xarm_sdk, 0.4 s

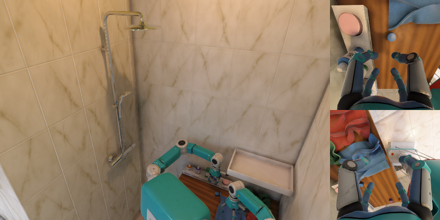R 302 -233 187, 0 0 -100, -71 70 0, 81, tips 0 -47 123, 47 0 123, 0 47 123, -47 0 123. L 465 30 121, 1 0 -100, -37 -93 0, 43, tips 0 29 123, 28 0 123, 0 -28 123, -29 0 123. Base. Camera -506 -622 1357, 53 69 -49, 79 -61 0
right.set_servo_cartesian([302.3, -232.7, 186.7, 179.9, -0.1, -134.7])
right.set_gripper_position(547)
right.move_thumb(0.0, -47.5, 123.3)
right.move_index(47.1, 0.0, 123.0)
right.move_middle(0.0, 47.1, 123.0)
right.move_ring(-47.5, 0.0, 123.3)
left.set_servo_cartesian([465.2, 30.4, 120.8, -179.8, -0.8, -21.8])
left.set_gripper_position(293)
left.move_thumb(0.0, 28.6, 123.2)
left.move_index(28.5, 0.0, 123.0)
left.move_middle(0.0, -28.3, 122.8)
left.move_ring(-28.7, 0.0, 123.5)
base.move(0.0, 0.0, 0.0)

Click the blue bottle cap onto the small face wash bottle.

right.set_servo_cartesian([302.4, -232.8, 186.7, 179.9, -0.2, -134.7])
right.set_gripper_position(549)
right.move_thumb(0.0, -47.9, 123.5)
right.move_index(47.2, 0.0, 123.5)
right.move_middle(0.0, 47.2, 123.5)
right.move_ring(-47.8, 0.0, 123.4)
left.set_servo_cartesian([459.7, -10.7, 84.9, -179.9, -0.8, -21.8])
left.set_gripper_position(297)
left.move_thumb(0.0, 28.6, 122.4)
left.move_index(28.0, 0.0, 123.2)
left.move_middle(0.0, -29.0, 122.7)
left.move_ring(-28.6, 0.0, 123.5)
base.move(0.2, 0.0, 0.0)
